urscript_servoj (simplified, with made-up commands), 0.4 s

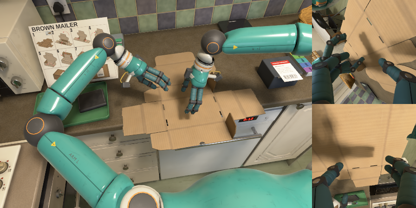R joints 146 50 -99 96 -48 67 69, 454 32 1022, -7 28 -96, -100 2 8, 96, tips 0 -57 146, 12 56 147, -12 56 147. L joints 111 75 -64 90 -41 82 92, 498 128 1067, -18 -67 -72, 61 50 -61, 65, tips 0 42 145, 12 -41 146, -12 -41 146. Torso joints 392. Base. Camera -15 184 1617, 62 -5 -79, -14 -99 -5
right: servoj([2.5461, 0.8673, -1.7247, 1.6805, -0.8320, 1.1700, 1.2030])
right: rq_move(62)
right: set_thumb([0.000, -0.057, 0.146])
right: set_index([0.012, 0.056, 0.147])
right: set_middle([-0.012, 0.056, 0.147])
left: servoj([1.9448, 1.3160, -1.1118, 1.5770, -0.7107, 1.4248, 1.6042])
left: rq_move(123)
left: set_thumb([0.000, 0.042, 0.145])
left: set_index([0.012, -0.041, 0.146])
left: set_middle([-0.012, -0.041, 0.146])
set_torso([0.392])
set_base([0.000, 0.000, 0.0000])

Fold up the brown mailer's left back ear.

right: servoj([2.4885, 0.8293, -1.7645, 1.7383, -0.9322, 1.0739, 1.2113])
right: rq_move(61)
left: servoj([1.8721, 1.3678, -1.1068, 1.4788, -0.6028, 1.4123, 1.6556])
left: rq_move(122)
set_base([0.000, 0.000, 0.0004])
